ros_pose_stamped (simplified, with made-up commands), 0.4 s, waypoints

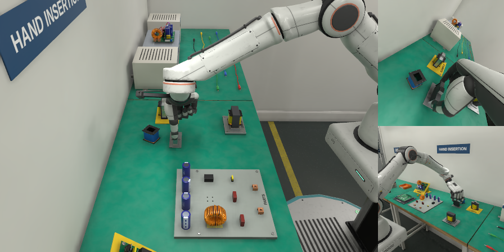R 716 -180 60, 0 1 -100, -11 -99 -1, 39, tips 21 25 176, 21 109 178, 9 61 100, -14 57 89, -30 56 80. Camera 766 660 690, -9 -80 -60, -99 11 1
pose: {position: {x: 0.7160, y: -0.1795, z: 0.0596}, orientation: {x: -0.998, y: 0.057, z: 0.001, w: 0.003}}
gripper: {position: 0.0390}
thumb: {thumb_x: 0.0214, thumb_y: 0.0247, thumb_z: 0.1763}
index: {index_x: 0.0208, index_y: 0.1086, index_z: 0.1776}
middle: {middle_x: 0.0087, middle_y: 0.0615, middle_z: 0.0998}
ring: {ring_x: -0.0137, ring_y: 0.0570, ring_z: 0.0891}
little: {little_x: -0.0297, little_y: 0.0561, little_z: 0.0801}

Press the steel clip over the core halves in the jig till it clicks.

pose: {position: {x: 0.7163, y: -0.1794, z: 0.0892}, orientation: {x: -0.998, y: 0.057, z: 0.001, w: 0.003}}
gripper: {position: 0.0239}
thumb: {thumb_x: 0.0243, thumb_y: 0.0655, thumb_z: 0.1662}
index: {index_x: 0.0263, index_y: 0.0689, index_z: 0.1677}
middle: {middle_x: 0.0087, middle_y: 0.0615, middle_z: 0.0941}
ring: {ring_x: -0.0141, ring_y: 0.0580, ring_z: 0.0837}
little: {little_x: -0.0296, little_y: 0.0575, little_z: 0.0758}
